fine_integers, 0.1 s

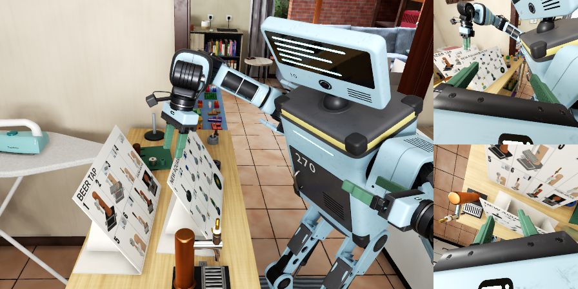R 543 -138 321, 23 4 -97, 15 -99 0, 50. L 258 268 376, 3 -100 -7, -98 -1 -21, 110. Base. Camera 843 631 783, -44 -76 -48, -88 48 4
54265,-13835,32079,-30920,-2290,-3646,5035,25800,26814,37599,11715,-14076,13436,11000,0,0,0

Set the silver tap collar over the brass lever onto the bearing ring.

54290,-19279,31687,-31054,-2311,-3184,5035,25796,26816,37588,11714,-14080,13430,11000,-7,-17,0
